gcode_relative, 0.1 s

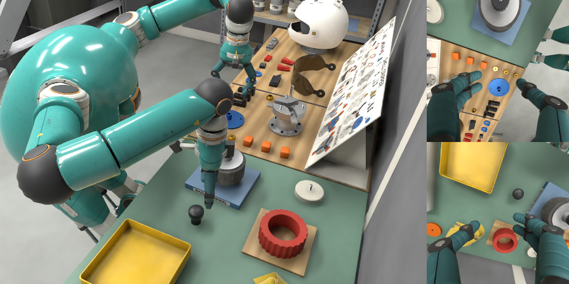R 454 -337 216, 0 1 -100, -15 99 1, 57, tips 0 -40 145, 12 34 146, -12 34 146. L 457 62 241, 0 2 -100, -100 -3 0, 59, tips 0 41 145, 12 -35 146, -12 -35 146. Base. Camera 529 -891 800, -10 77 -63, 99 16 4

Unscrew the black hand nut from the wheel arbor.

T1 G91 G1 X0.4 Y-8.2 Z-2.1 A0.0 B0.0 C0.0 S52.1
T1 M100 (thumb) 0.0 2.2 -0.3
T1 M100 (index) 0.0 -4.2 -0.5
T1 M100 (middle) 0.0 -4.2 -0.5
T2 G91 G1 X2.1 Y-22.0 Z-7.2 A0.1 B0.1 C-6.1 S54.8
T2 M100 (thumb) 0.0 -2.2 0.3
T2 M100 (index) 0.0 4.1 -0.5
T2 M100 (middle) 0.0 4.1 -0.4
